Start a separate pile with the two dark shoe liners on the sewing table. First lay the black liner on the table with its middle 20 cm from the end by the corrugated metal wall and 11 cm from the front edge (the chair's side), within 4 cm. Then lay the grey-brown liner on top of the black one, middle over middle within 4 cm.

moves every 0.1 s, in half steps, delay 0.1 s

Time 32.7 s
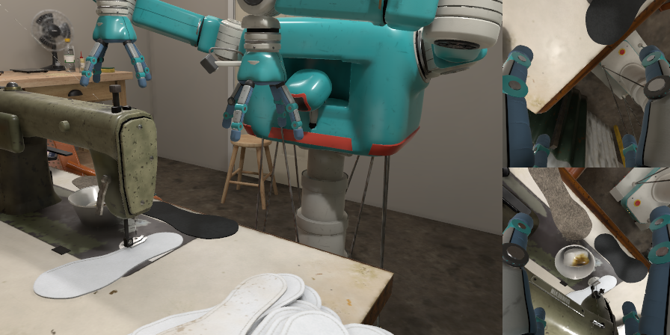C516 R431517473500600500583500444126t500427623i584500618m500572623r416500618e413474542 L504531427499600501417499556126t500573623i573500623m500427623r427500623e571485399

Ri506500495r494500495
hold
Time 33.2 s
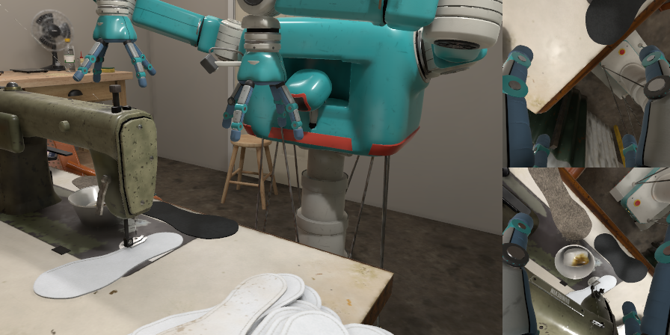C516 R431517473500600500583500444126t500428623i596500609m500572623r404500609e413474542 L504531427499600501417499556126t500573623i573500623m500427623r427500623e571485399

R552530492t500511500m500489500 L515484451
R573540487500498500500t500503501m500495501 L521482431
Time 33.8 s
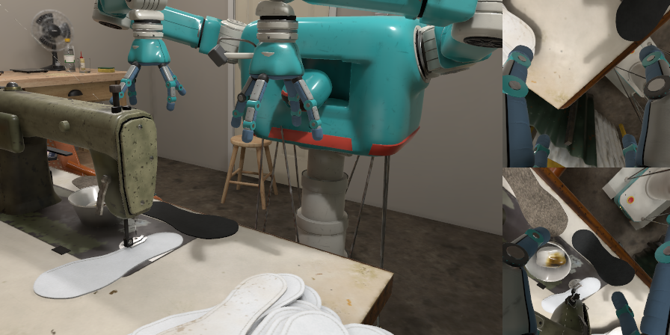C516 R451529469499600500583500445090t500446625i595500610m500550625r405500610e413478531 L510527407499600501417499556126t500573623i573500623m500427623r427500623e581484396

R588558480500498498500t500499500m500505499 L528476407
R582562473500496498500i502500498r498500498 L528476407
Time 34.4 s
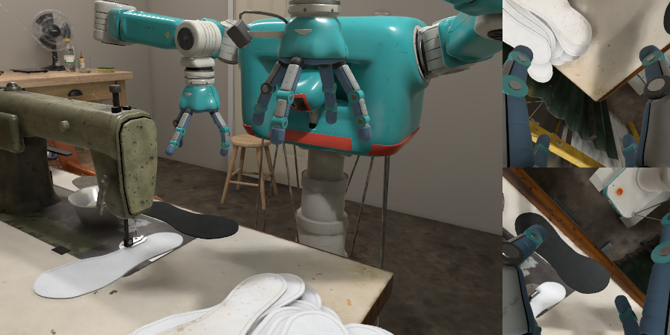C516 R476551459500600500585500447103t500441624i594500611m500558623r406500611e422489506 L518520376499600501417499556126t500573623i573500623m500427623r427500623e587482395

R514580437498498500500 L522480427
R494570432e531540464 L518484444
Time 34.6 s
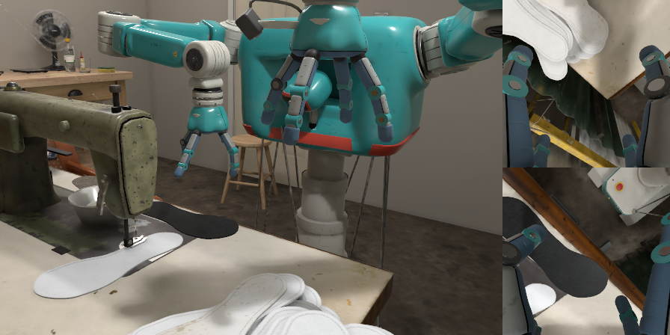C516 R480561453500600501585500447104t500441623i594500611m500558623r406500611e426496499 L521518367499600501417499556126t500573623i573500623m500427623r427500623e586481395

R479554437 L511488467
R472534451
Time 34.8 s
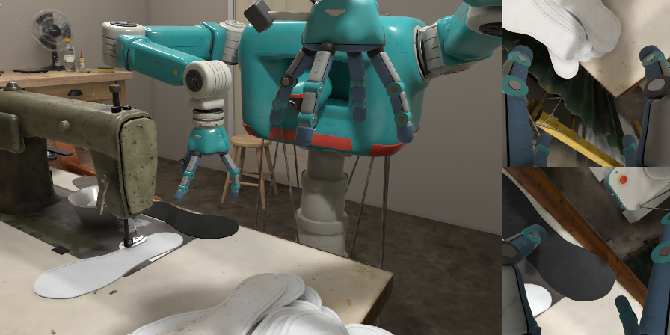C516 R480569445500600500585500448104t500441623i594500611m500558623r406500611e429500495 L523516360499600501417499556126t500573623i573500623m500427623r427500623e584480396

R479516470
hold
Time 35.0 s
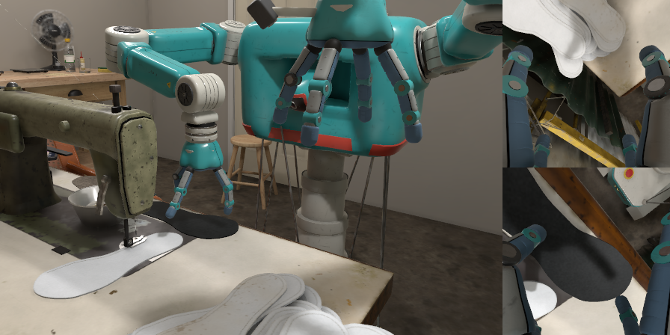C516 R477573440500600500585500448104t500441623i594500611m500558623r406500611e431503494 L523516358499600501417499556126t500573623i573500623m500427623r427500623e583480396

R498498500
hold
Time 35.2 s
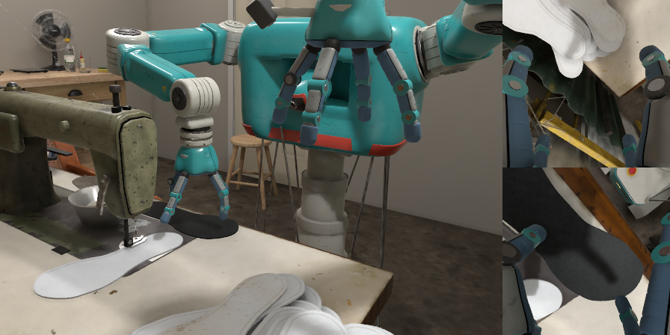C516 R476574438500600500585500448104t500441623i594500611m500558623r406500611e431504493 L523516358499600501417499556126t500573623i573500623m500427623r427500623e583480396

hold
hold
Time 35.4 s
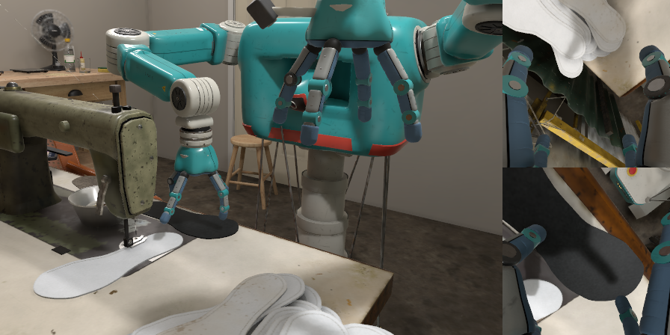C516 R475574438500600500585500448104t500441623i594500611m500558623r406500611e431504493 L523516358499600501417499556126t500573623i573500623m500427623r427500623e583480396

R502496501 L502496501
R502492501 L502494501
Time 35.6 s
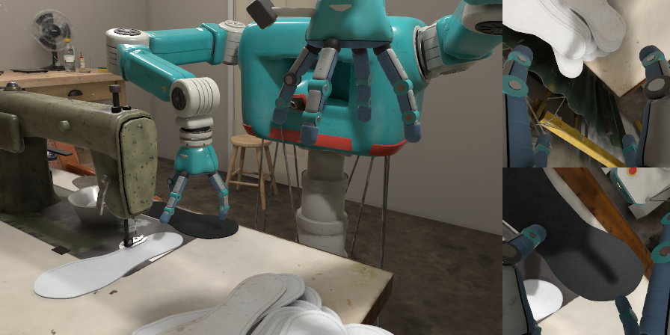C516 R475574438500600500585500448104t500441623i594500611m500558623r406500611e431504493 L523516358499600501417499556126t500573623i573500623m500427623r427500623e583480396

hold
hold
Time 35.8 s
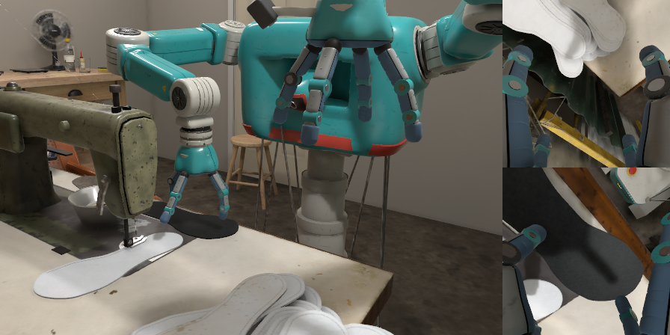C516 R476574438500600500585500448104t500441623i594500611m500558623r406500611e431504493 L523516358499600501417499556126t500573623i573500623m500427623r427500623e583480396

L500496502
hold
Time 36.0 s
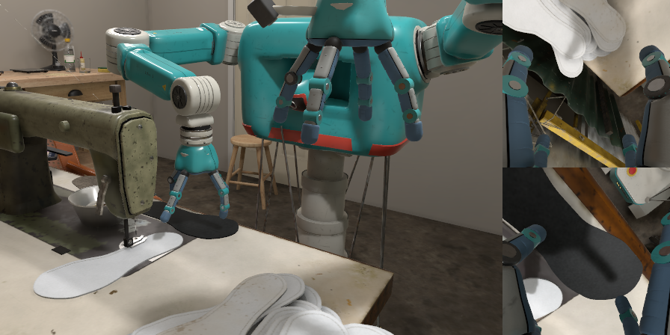C516 R476573438500600500585500448104t500441623i594500611m500558623r406500611e431503493 L523516358499600501417499556126t500573623i573500623m500427623r427500623e583480396

R500500502
R501510506
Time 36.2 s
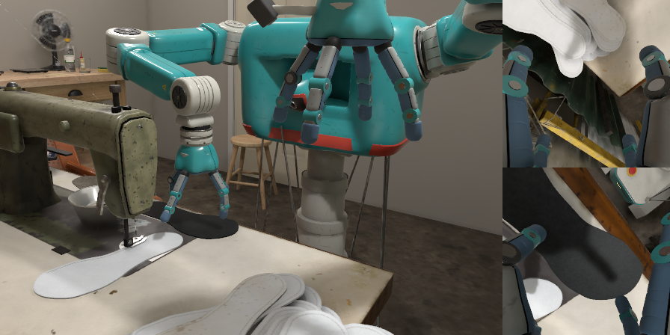C516 R476573438500600500585500448104t500441623i594500611m500558623r406500611e431503493 L523516358499600501417499556126t500573623i573500623m500427623r427500623e583480396

R500522508
R501526506
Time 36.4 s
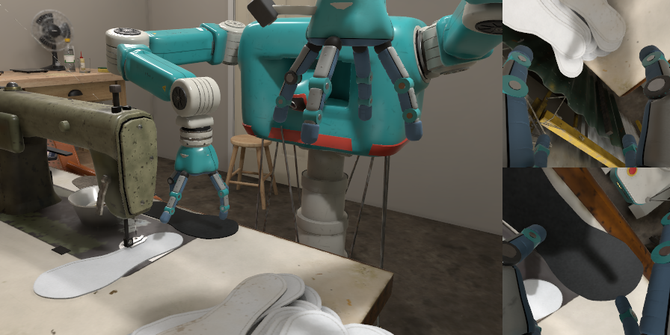C516 R476575438500600500585500448104t500441623i594500611m500558623r406500611e431504494 L523516358499600501417499556126t500573623i573500623m500427623r427500623e583480396

R501526504
R502520501
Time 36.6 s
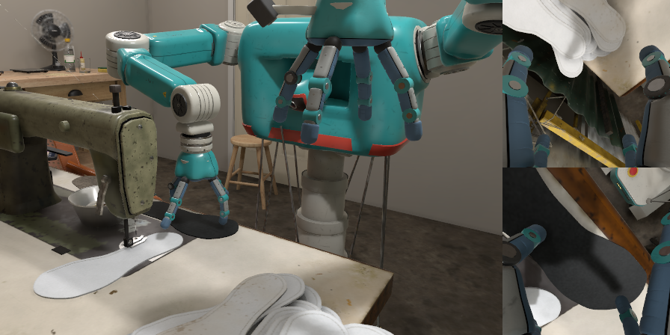C516 R475578439500600500585500448104t500441623i594500611m500558623r406500611e431506494 L523516358499600501417499556126t500573623i573500623m500427623r427500623e583480396

R500514502
R500512502
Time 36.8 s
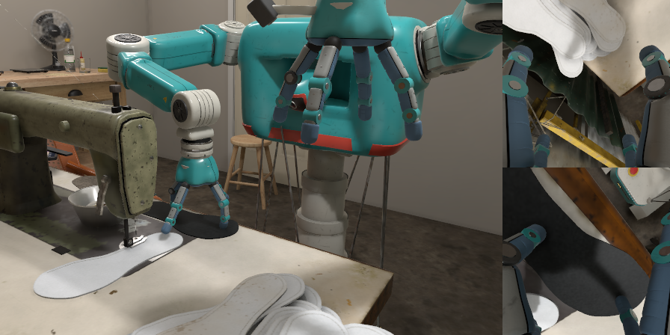C516 R476580439500600499585500448104t500441623i594500611m500558623r406500611e431507494 L523516358499600501417499556126t500573623i573500623m500427623r427500623e583480396

Rt500501501
hold
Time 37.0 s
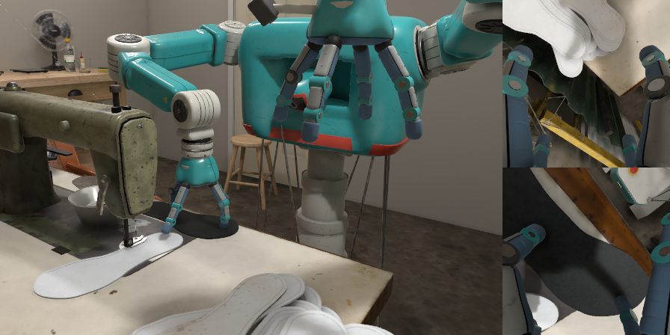C516 R476580439500600499585499448104t500440622i594500611m500558623r406500611e431507494 L523515359499600501417499556126t500573623i573500623m500427623r427500623e583480396

Rt500502501
Rt500507501m500494501
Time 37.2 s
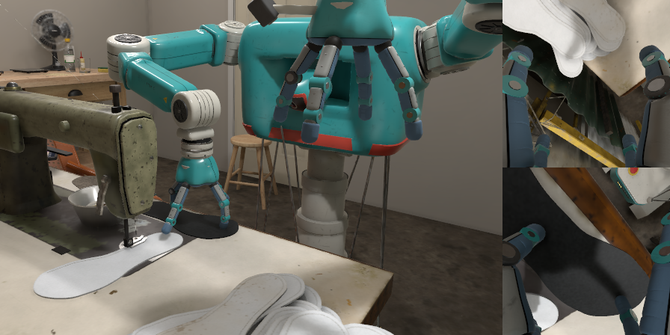C516 R476580439500600499585499448104t500440623i594500611m500558623r406500611e431507494 L523516359499600501417499556126t500573623i573500623m500427623r427500623e583480396

R499514502t500506500m500494500
hold
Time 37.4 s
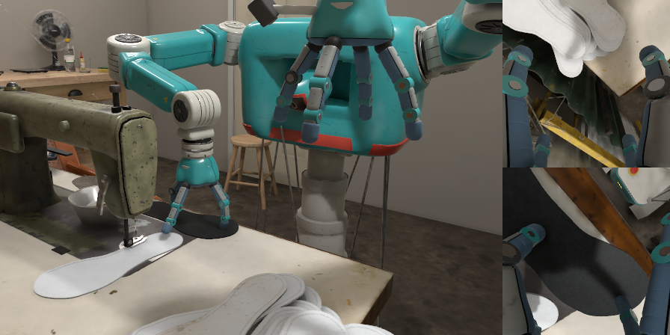C516 R476580439500600499585500448104t500440623i594500611m500558623r406500611e431507494 L523516359499600501417499556126t500573623i573500623m500427623r427500623e583480396

Rt500501501
R500514502m500492501
